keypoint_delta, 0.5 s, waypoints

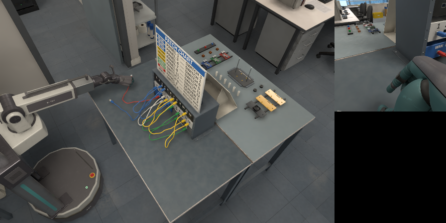R -279 1318 1273, 11 77 63, 99 -2 -15, 10, tips 15 27 122, 15 68 123, 7 37 86, -8 32 78, -18 32 70. Base. Camera 1400, 0 80 59, 100 0 0

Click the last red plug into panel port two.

R485521536473506488474508496t500500500i500500500m500500500r500500500l500500500 B500500500
